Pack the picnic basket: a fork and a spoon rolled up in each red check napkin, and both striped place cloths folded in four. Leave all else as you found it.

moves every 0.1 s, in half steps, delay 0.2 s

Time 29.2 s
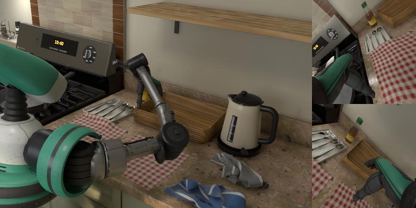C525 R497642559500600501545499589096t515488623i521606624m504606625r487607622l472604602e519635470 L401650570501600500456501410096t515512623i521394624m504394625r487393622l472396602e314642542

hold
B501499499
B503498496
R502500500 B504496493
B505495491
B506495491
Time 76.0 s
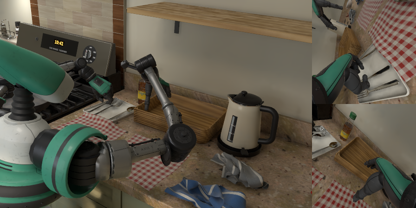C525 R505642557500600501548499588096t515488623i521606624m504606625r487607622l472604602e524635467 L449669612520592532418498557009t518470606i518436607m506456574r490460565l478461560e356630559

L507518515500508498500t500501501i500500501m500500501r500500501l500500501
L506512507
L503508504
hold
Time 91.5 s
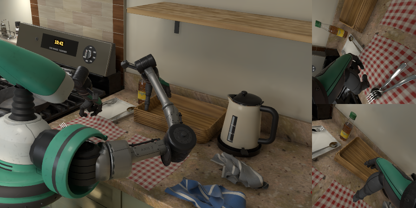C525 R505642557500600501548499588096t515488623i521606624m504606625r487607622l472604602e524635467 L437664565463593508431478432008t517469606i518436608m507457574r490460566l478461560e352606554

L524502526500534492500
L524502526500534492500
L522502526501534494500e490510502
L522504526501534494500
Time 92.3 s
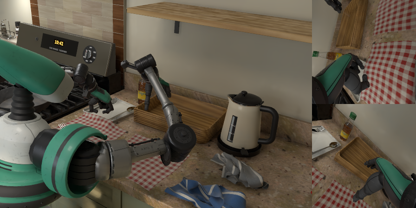C525 R505641557500600501548499588096t515488623i521606624m504606625r487607622l472604602e524635466 L447666576479595525404486474008t517469606i518436608m507457574r490460566l478461560e349612555

L524502526501536494500i500501500
L522502526501534494500
L522502526503534493500
L522502528503534493500
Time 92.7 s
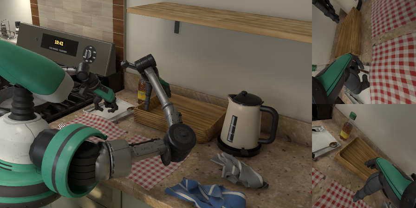C525 R505642557500600501548499588096t515488623i521606624m504606625r487607622l472604602e524635466 L453666582490595529401489500008t517469606i518436608m506457574r490460566l478461560e351617557

L522502528501534494500
L522504528501534494500e524520505
L522504528501536494500e532518506
L522502528501536494500
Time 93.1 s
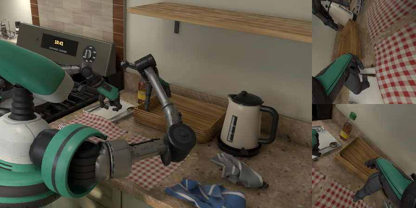C525 R505641557500600501548499588096t515488623i521606624m504606625r487607622l472604602e524635466 L458667588501595531403493525008t517469606i518437608m507457574r490460566l478461560e354622558

L522500528503534493500
L523502530503534495500
L523504530501534496500
L524504528501534494500
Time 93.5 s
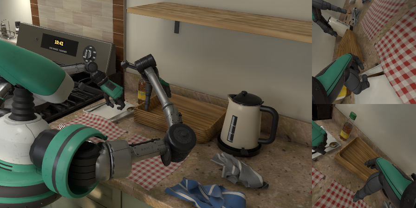C525 R505642557500600501548499588096t515488623i521606624m504606625r487607622l472604602e524635467 L463667594513595529413497549008t517469606i518437608m507457574r490460566l478461560e362627559

L522506526501530494500
L519510521501524496500
L513514516502514498500
L508516511502508500500
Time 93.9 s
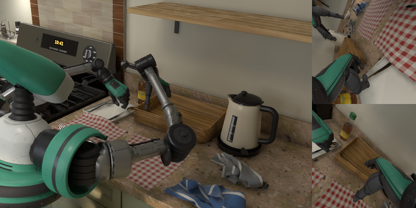C525 R505642557500600501548499588096t515488623i521606624m504606625r487607622l472604602e524635467 L469668600524594525427500569008t517469606i518437608m507457574r490460566l478461560e376631558

L506514507
L503510504
hold
L500500500
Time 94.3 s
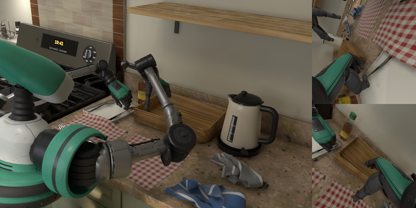C525 R505642557500600501548499588096t515488623i521606624m504606625r487607622l472604602e524635467 L471671602527594523433500574008t517469606i518437608m507457574r490460566l478461560e383632556

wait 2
L500500500
L500502502
L500506502
L502510502
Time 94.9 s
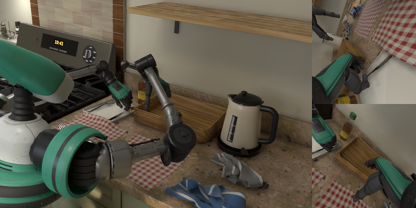C525 R505642557500600501548499588096t515488623i521606624m504606625r487607622l472604602e524635467 L471672603526593524433500574008t517469606i518437608m507457574r490460566l478461560e384632556

L503512504
L505514505
L505516505
L503516505
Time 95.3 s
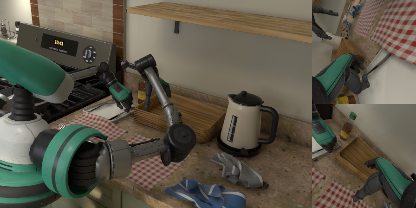C525 R505642557500600501548499588096t515488623i521606624m504606625r487607622l472604602e524635467 L472674604526593524433500574008t517469606i518437608m507457574r490460566l478461560e385633556

L503512505
L503510504
L502506502
L500504502
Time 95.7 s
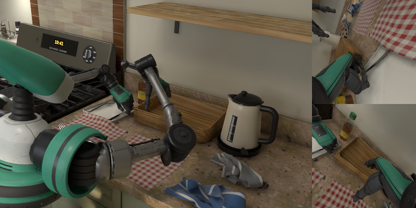C525 R505642557500600501548499588096t515488623i521606624m504606625r487607622l472604602e524635467 L473678605526593524433500574008t517469606i518437608m507457574r490460566l478461560e389635554

hold
hold
Lt500498500i500502500
Lt500496500i500505500
Lt500496500
